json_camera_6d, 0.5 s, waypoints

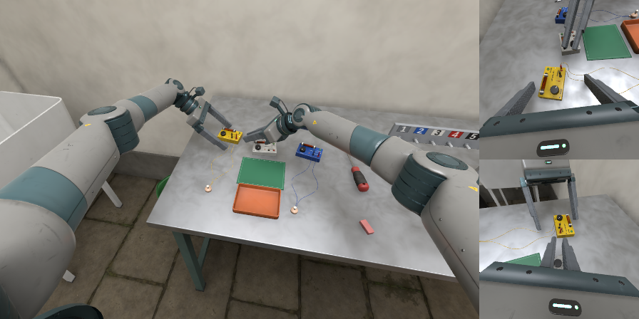R 34 -84 867, -63 15 77, 58 -57 58, 16. L -54 -97 925, 71 55 45, -9 70 -71, 128. Camera 611, 0 -71 -71
{"right": {"position": [0.034, -0.084, 0.867], "rotation": [-0.526, -0.805, -0.274, 0.577, -0.574, 0.582], "gripper": 0.016}, "left": {"position": [-0.054, -0.097, 0.925], "rotation": [0.702, -0.460, -0.544, -0.089, 0.701, -0.708], "gripper": 0.128}}

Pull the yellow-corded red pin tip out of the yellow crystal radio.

{"right": {"position": [0.034, -0.084, 0.869], "rotation": [-0.526, -0.805, -0.274, 0.578, -0.574, 0.579], "gripper": 0.016}, "left": {"position": [-0.052, -0.096, 0.927], "rotation": [0.702, -0.460, -0.544, -0.090, 0.700, -0.709], "gripper": 0.088}}
